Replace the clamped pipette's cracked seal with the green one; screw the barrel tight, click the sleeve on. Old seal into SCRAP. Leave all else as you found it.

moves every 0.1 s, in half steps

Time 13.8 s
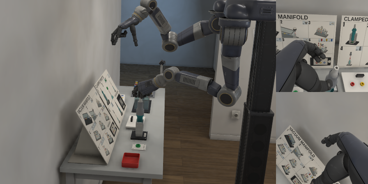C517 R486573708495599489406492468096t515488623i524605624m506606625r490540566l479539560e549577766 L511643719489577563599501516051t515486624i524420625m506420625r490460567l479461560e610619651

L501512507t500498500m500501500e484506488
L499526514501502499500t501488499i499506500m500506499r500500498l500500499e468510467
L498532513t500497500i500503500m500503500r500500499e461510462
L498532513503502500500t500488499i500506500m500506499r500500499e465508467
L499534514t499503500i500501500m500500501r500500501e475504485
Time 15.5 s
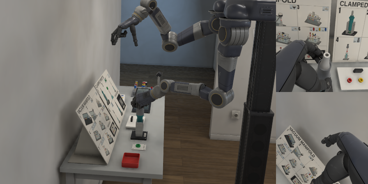C517 R486573708495599489406492468096t515488623i524605624m506606625r490540566l479539560e549577766 L510660728491576565599500514041t515481624i524425625m506425626r490460566l479461560e600620647

Lt500496500i500504500
Lt500497500i500504500m500505500
Lt500497500i500504500
Li500504500m500499500
L503498500500502500500t500497500i500504500
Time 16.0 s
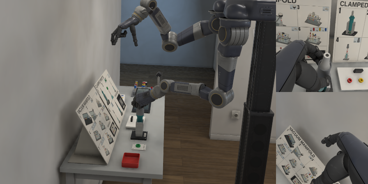C517 R486573708495599489406492468096t515488623i524605624m506606625r490540566l479539560e549577766 L509660728491576565599500514030t515476624i524432625m506431626r490460566l479461560e600620647

Lt500497501i500499500m500499500
Lt500497500i500499500
Lt500496500
L503500497t501493498i500505499m500504499r500500499l500500499
Lt502477492i498514496m499512495r500500497l500500498
Lt504463483i497522493m499520491l500500497
Lt505460481i497523492m499521491r500500497
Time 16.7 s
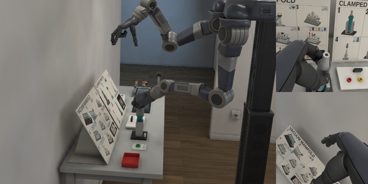C517 R486573708495599489406492468096t515488623i524605624m506606625r490540566l479539560e549577766 L510660728492576565599500513023t515471624i524433625m506431624r490460563l479461557e600620647

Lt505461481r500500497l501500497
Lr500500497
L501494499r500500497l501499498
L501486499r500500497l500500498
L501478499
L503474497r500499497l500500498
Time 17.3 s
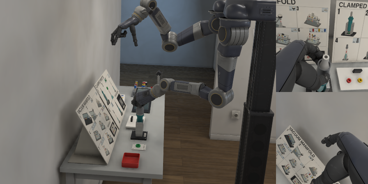C517 R486573708495599489406492468096t515488623i524605624m506606625r490540566l479539560e549577766 L510658728492576565599499513023t515470624i524433625m505432624r491460559l479461554e600620647

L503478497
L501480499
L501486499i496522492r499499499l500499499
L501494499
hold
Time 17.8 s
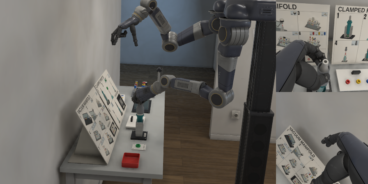C517 R486573708495599489406492468096t515488623i524605624m506606625r490540566l479539560e549577766 L510654728492576564599500513022t515470624i524433625m505432624r490459557l479459552e600620647

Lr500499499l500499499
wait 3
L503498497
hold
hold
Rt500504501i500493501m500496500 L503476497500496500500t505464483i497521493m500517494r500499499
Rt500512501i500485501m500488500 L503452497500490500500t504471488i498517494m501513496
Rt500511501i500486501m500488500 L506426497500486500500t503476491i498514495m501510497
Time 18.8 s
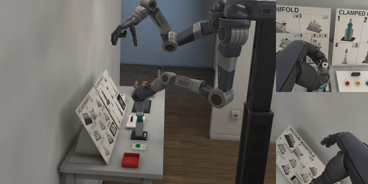C517 R486573708495599489406492468093t515492624i524598626m506602625r490540566l479539560e549577766 L510649728489576564599500517023t515470624i524433625m505432624r490457556l478459551e600620647

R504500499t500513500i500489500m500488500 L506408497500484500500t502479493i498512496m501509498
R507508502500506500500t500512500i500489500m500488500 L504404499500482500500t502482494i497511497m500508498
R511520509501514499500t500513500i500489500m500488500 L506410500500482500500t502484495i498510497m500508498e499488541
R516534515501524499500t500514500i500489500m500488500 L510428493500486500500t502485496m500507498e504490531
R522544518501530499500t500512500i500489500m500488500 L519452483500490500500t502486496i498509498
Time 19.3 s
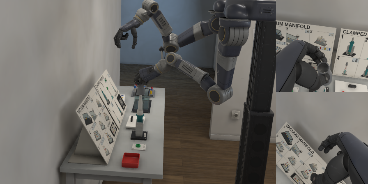C517 R488577710495599490403493478054t515512624i524580626m506582625r490540566l479539560e551581767 L511626727479576562595500532024t514471624i524433625m506431625r490457556l478459551e601618654

R523550520500532497500t500510500i500495500m500489500 L533476468500494500500m500506498
R522552518502534496500t500502500i500495500m500495500 L545492454t502486496i498508498
R523552517503534497500t500502500m500497500 L558508442
R523550517503534497500i500497500 L564526437t502487496m500505498
R523550520502534496500t500506499i500496499m500496499r500500498l500500499 L554554446
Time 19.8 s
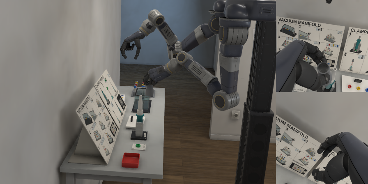C517 R494592716495600493401495511037t515520624i524571626m506573625r490540566l479539560e559591767 L523625714477576561594500535024t514472624i523433625m506432625r490457556l478459551e605621636

R522550521500532497500t500502500i500499500m500499500r500500499l501500500 L536578462t502487497i499508498
R523552522501532499500i500501500r500500501 L519594480
R521552524503534497500r500500501l500500501e524526497 L509600495
R521552524502534496500 L506602500
R523552522502534496500 L504602499
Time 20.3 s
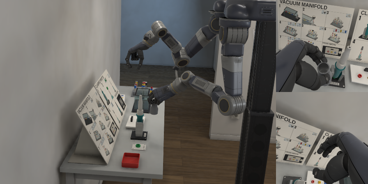C517 R500607723495600495409498542034t515522624i524571626m506571625r490540566l479539560e567600765 L528651709478576561594500535024t515472624i524433625m506432625r490457556l478459551e605621620

R524550521503534497500 L503602497
R523550520503534497500 L503600500
R522550521500534497500 L501594499
R523552522500534497500 L501586499
R522552521503532497500e522516491 L503566500
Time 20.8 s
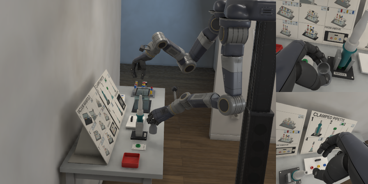C517 R506621729497600497428500569034t515522624i524571626m506571625r490540566l478539560e575607761 L528678709478576561594500535024t515472624i524433625m506432625r490457556l478459551e605621623

R520550517503532497500 L503544500
R516544512500532497500 L501530499
R513540502500528497500 L501524499
R510540493503528497500 L502524496
R508540488503526497500 L503522497
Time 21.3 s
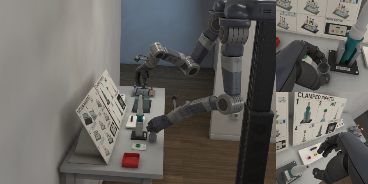C517 R509634732499600500451500587034t515522624i524571626m506571625r490540566l478539560e578611757 L529688709478576561594500535024t515472624i524433625m506432625r490457556l478459551e605621626

R504532486501520499500 L503512500
R502520487500516500500
R503510492
R503502497500502500500
hold
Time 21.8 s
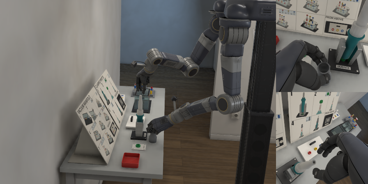C517 R510640729500600500462500593034t515522624i524571626m506571625r490540566l478539560e576611753 L529689710478576561594500535024t515472624i524433625m506432625r490457556l478459551e605621627

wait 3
R501498499 Lm500504499
hold
R501498499
R501498499
hold
hold
R501506499500506500500 Lt501493498i499504499m500502500
R501514499500514500500 L502500496t499500500i500501500m500501500
R501522499500522500500 L502498496t500502500i500498500m500499500
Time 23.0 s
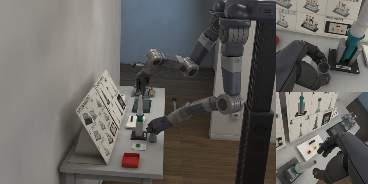C517 R510641729500600500467500594034t515522624i524571626m506571625r490540566l478539560e576611752 L529689709478576561594500535025t515473624i524433625m506431625r490457556l478459551e605621627

R501528499500528500500 L503498495t500503500i500497500m500497500
R501532499500532500500 L503496497t500503500i500496500m500495500
R501532499500534500500 L503494497500498500500t500508500i500492500m500492500r500501502l500501501
R503532500500532500500e484492485 L506484492500496500500t500510500i500491500m500492500r500502506l501503503
R503534500500532500500 L508472482499494499500m500495500r500501504l500502505
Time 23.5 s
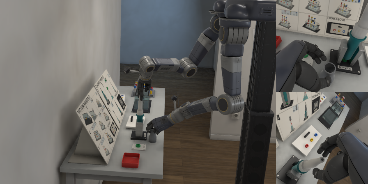C517 R509650729500600500497500600034t515522624i524571626m506571625r490540566l478539560e572610747 L529687708477576561593500536041t515481624i524425626m506423625r490458558l478460552e605621625

R501534499500532500500 L506454465499488499500r500503504l500501503
R501530499500530500500 L501440448496482498500r500501505l500500502e497494449
R501522499500522500500 L487442434496482498500l500499503
R501514499500516500500 L470450428496482498500
R503506500 L461460427496480498500r500500502l500499503
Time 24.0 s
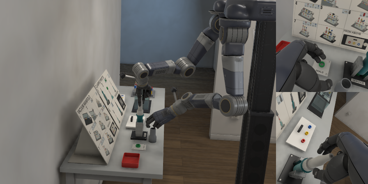C517 R509658729500600500521500598034t515522624i524571626m506571625r490540566l478539560e569609743 L526674693470578554587499550049t515485624i524421625m506422625r490460565l478460557e606619613

L461466433496482498500
L469474447497486500500r500500501l501501502
L482482465499492499500l501501501
L492490483500496500500
L499496496
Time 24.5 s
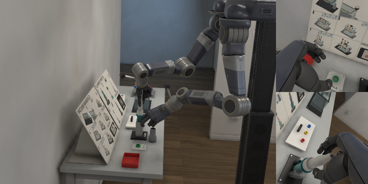C517 R509658729500600500522500598034t515522624i524571626m506571625r490540566l478539560e569609743 L518668680465580549581499559049t515485624i524421625m506422625r490460566l479461560e608618610

hold
hold
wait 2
L503500503
hold
hold
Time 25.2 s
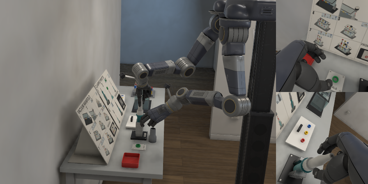C517 R509658729500600500522500598034t515522624i524571626m506571625r490540566l478539560e569609743 L518668680465580549581499559049t515485624i524421625m506422625r490460566l479461560e608619611

hold
Rt500505500i500494500m500495500
hold
Rt500505500i500494500m500495500
Rt500504500i500494500m500495500
Rt500504500i500494500m500495500
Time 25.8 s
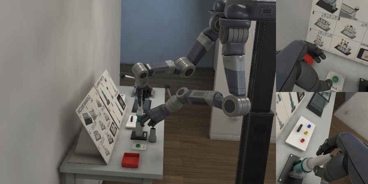C517 R509658729500600500522500598021t515528624i524564626m506565625r490540566l478539560e569609743 L518668680465580549581499559049t515485624i524421625m506422625r490460566l479461560e608619611

Rt500504500i500494500m500495500
Rt500499500i500499500m500495500
Rt500499500m500495500
Rt500502500i499496499m500499500
Rt500511498i499492498m500496498r500500499l500500499
Rt501517495i498489497m500494496r500500497l501500497
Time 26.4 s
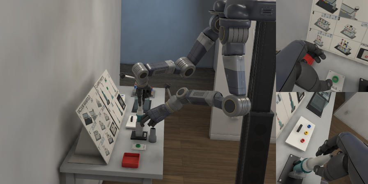C517 R509658729500600500522500598017t515529625i524562626m506560626r490540566l478539559e569609743 L518668680465580549581499559049t515485624i524421625m506422625r490460566l479461560e608619611

Rt501517495m500493496
R501498499499480501500t501517495i498489497m500493497r500500497
R500498500499444501500i498488496m500492497r500500497l501500497
R501500501500414500500
R503500500500400500500t502519494i498488496m500491496r500500497e574526552
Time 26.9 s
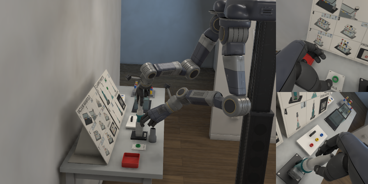C517 R509658729500600500474500597015t515530625i524561626m506560625r490540561l479539555e577613748 L518668680465580549581499559049t515485624i524421625m506422625r490460566l479461560e608619611

R501500499500396500500t503522493i498487496m499491496r500500497l500500498
R501500499500398500500t503523492i497486495m499490495l500500498
R503500497500400500500r500501497l500500498e600522518
R504500496499402501500m500491496l500501498e592516509
R504500496500402503500e571506514
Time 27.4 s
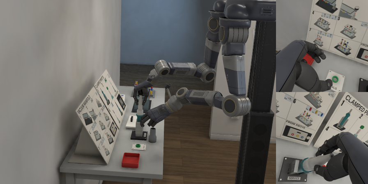C517 R509658729500600500406500534015t515530624i524561626m506560625r491541557l479540552e602618756 L518668680465580549581499559049t515485624i524421625m506422625r490460566l479461560e608619611

R504498496500400503500
R503498497500400500500r499501499l500501499e499466589
R504500496499404499500
R506500497499408499500
R506500497499410499500m499490495r500502499
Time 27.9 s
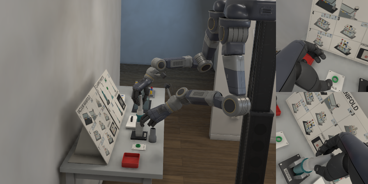C517 R509658729499600500416500445015t515531624i524561626m506560625r490541556l478541551e601608778 L518668681465580549581499559049t515485624i524421625m506422625r490460566l479461560e608619611

R506500497499410499500
R504500499501410499500
R506500500501406499500
R506500500499402499500
R504500499499396499500
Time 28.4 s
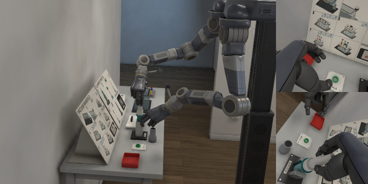C517 R509658729499600500491500400015t514531624i524561626m505560625r490543556l478541551e580594786 L518668680465580549581499559049t515485624i524421625m506422625r490460566l479461560e608619611

R504498499500392500500
R506498500501392499500e393454440
R504498499501392499500
R503498500500398500500
R503498500500412500500
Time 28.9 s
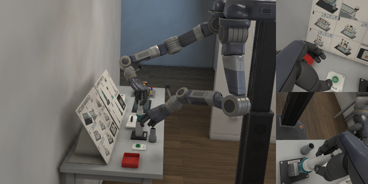C517 R509658729500600499579500438015t515530624i524561626m505560625r490543556l478541551e554583769 L518668680465580549581499559049t515485624i524421625m506422625r490460566l479461560e608618611

R504498502501446499500m501491497
R504498502501480499500
hold
R504498502
Rt503518494i498488496m499492497
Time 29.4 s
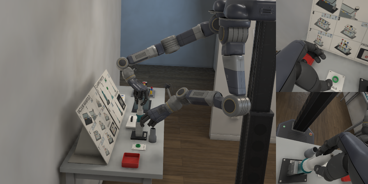C517 R509657729501600499588499452015t515530624i524561626m506560626r490543556l478541551e550581763 L518668680465580549581499559049t515485624i524421625m506422625r490460566l479461560e608618611

R504498502501504501500t501507499i499496499m500497499
R504498502501510501500t500499500i500501500m500501500e502496511
R504500502500532500500t500498500i500502500m500502500
R503500503500556500500t501498500i500504500m500504500
R501500501499580501500t501497500i500505500m500504500
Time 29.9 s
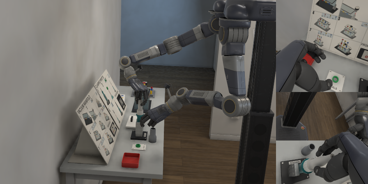C517 R509658729500600500569500428021t515527625i524564626m506563626r490543556l478541551e554583769 L518668680465580549581499559049t515485624i524421625m506422625r490460566l479461560e608619611

R501500501499600501500t501494500i500508500m500508500r500499502l501498502e578534575
R503498500500608500500t500497499i500505499r500498506l500498505
R504498499500610500500m500504499r500499505l500499504
R503498497499608501500t500501500r500499503l500499503e601538544
R500496497499604501500m500499500r500498504l500500502
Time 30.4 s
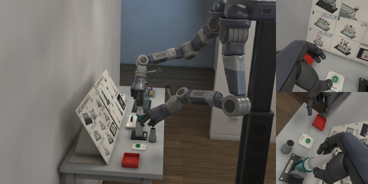C517 R509658730500600500475500403031t515524624i524569625m506570625r490541561l478539556e579593786 L518667681465580549581499559049t515485624i524421625m506422625r490460566l479461560e608619611

R502498496500598500500
R502498496500590500500l501500502
R502498496499586501500r500500502l501500502
R503498497499586501500
R503498497500588500500r500501501l500500502
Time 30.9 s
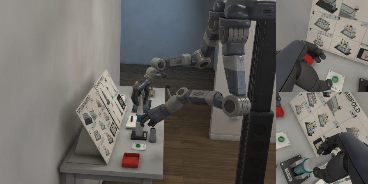C517 R509658729500600499410499456030t515524625i524569625m506569626r490539565l479539558e598604783 L518668680465580549581499559049t515485624i524421625m506422625r490460566l479461560e608619611

R501498499501592499500r500501501
R500498500503596500500
R500500500503598500500
R504504502503596497500e473522431 L501500499
R507506502502596496500
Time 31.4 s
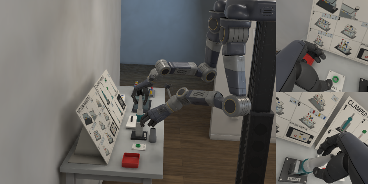C517 R509657729500600499410500544030t515524625i524569625m506569626r490540566l479539560e603618757 L518668680465580549581499559049t515485624i524421625m506422625r490460566l479461560e608619611

R504504502501598499500e413486487
R504502502501600499500
R501500501501604499500
R503500497500606497500
R504498496500608497500
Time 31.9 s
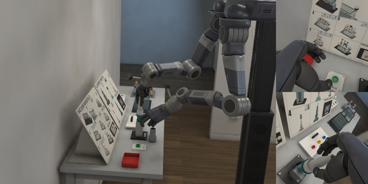C517 R509658729499600499487500599030t515524625i524569625m506569626r490540566l479539560e579613749 L518668680465580549581499559049t515485624i524421625m506422625r490460566l479461560e608619611

R504496496500602497500e422464452
R504498496500570497500
R500498494499538499500e453464507
R503498500499526499500e447452537
R505498509500528497500e454456530
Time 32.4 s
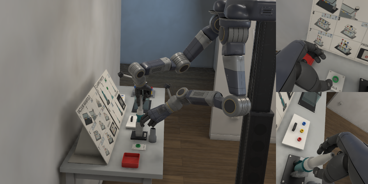C517 R509658729500600500539500592030t515524625i524569625m506569626r490540566l479539560e563603746 L518668680465580549581499559049t515485624i524421625m506422625r490460566l479461560e608619611

R504498504499528499500e470470511
R503498500500526500500e479478503
R503498500500524500500
R503498500499526499500e485484495
R503498500499542499500
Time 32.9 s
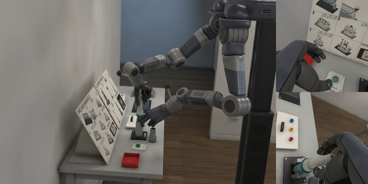C517 R509657729500600500563500578030t515524625i524569625m506569626r490540566l479539560e557597747 L518668680465580549581499559049t515485624i524421625m506422625r490460566l479461560e608619611

R501500501500558500500e478480485
R501500499500544500500
hold
hold
hold
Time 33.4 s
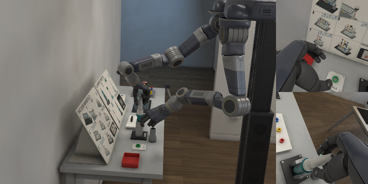C517 R509657729500600500580500560030t515524625i524569625m506569626r490540566l479539560e554595745 L518668680465580549581499559049t515485624i524421625m506422625r490460566l479461560e608619611

R504498502500500500500
Rt500503500i499498500m500497500
Rt500506500i499496500m500495500
Rm500494500
Rt500505500i500496500m500494500
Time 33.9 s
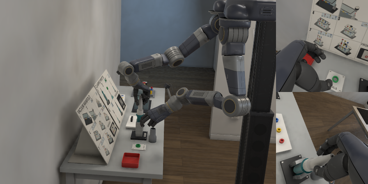C517 R509657729501600500580500559022t515528625i523566625m506564626r490540566l479539560e554595745 L518668680465580549581499559049t515485624i524421625m506422625r490460566l479461560e608619611

Rt500500499i500496501m500494500
Ri500496500m500494499
Ri500495500m500500499
Ri500493499
Ri500499500m500498499
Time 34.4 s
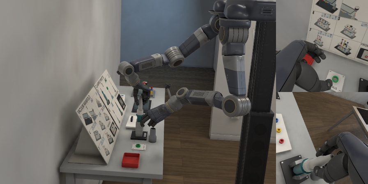C517 R509657729501600500580500559019t515527624i524561626m506562625r490540566l479539560e554595745 L518668680465580549581499559049t515485624i524421625m506422625r490460566l479461560e608619611

Rt501509498i499497498m500494498r500500498l500500499
R501498499499498501500t501511498i499496498m500493498r500500497l501500497
R501498499499476501500t501512497i499494498
R500498500501444501500t501513497i499493498m500492497r500500497
R501498501501418501500t500514496i499491497r500500497l501500497
R501498501500402500500t500516495i499490497m499490496e523510547
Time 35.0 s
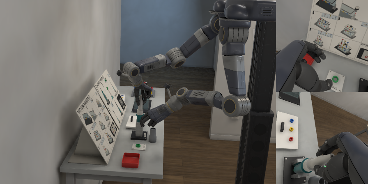C517 R509657729500600500552500585016t516529624i524561625m507560625r490540562l479539556e557598749 L518668680465580549581499559049t515485624i524421625m506422625r490460566l479461560e608619611

R500498500500394500500t501518494i498490496r500500497
R500498500501392501500t501519493i498490496m499489495r500500497l500500498e529500568
R501498499501392501500t501519494l500500498
R501498499500392500500r499501498l500501498e534482585
R501498499500392500500
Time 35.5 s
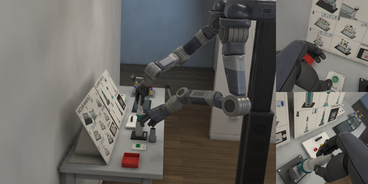C517 R509657729500600500453500588016t516529624i524561625m506560625r491540558l479539553e566597769 L518668680465580549581499559049t515485624i524421625m506422625r490460566l479461560e608618611

R501498499500392500500e532454592
R501498499500394500500i498490497r500501499l500501499e526436592
R503498497500394500500
R504498499500392500500e513410572
R504498499500392500500t500519494r500501499l500501499
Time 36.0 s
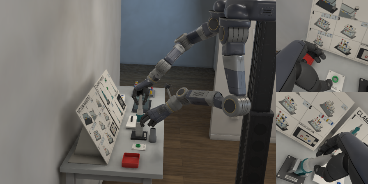C517 R509657729499600501400499504016t516530624i523561625m506560625r490541557l479541551e572578792 L518668680465580549581499559049t515485624i524421625m506422625r490460566l479461560e608619611

R506500497499398499500
R506500497499406499500
R504500499497422500500
R501498499497448500500
R501498499500464500500
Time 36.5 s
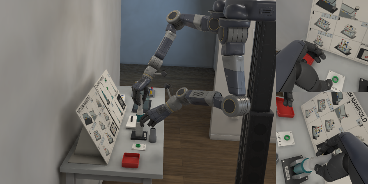C517 R509657729499600500428499431015t515531624i523562625m506561625r490542556l478542551e558548789 L518668680465580549581499559049t515485624i524421625m506422625r490460566l479461560e608619611

R500498497500470500500e465468461
R501498499500470500500t501516495m500487494r499501499e481490479
R501498499500470500500 Le496504501
R501498499500470500500e487498482
R500498497500452500500e485506481 Le499506501
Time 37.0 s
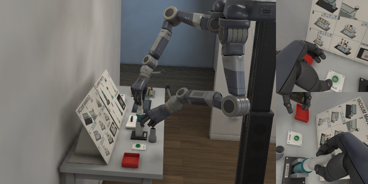C517 R509657729499600499451499413016t515531624i523562626m506561626r489543556l478542551e553543784 L518668680465580549581499559049t515485624i524421625m506422625r490460566l479461560e607620610

R502498496500420500500e480524478
R502498496500398500500e481550476 Le500494503
R500498497501392499500e483570469
R501498499503392500500t502518494e478576455
R503498500501394501500e471572438
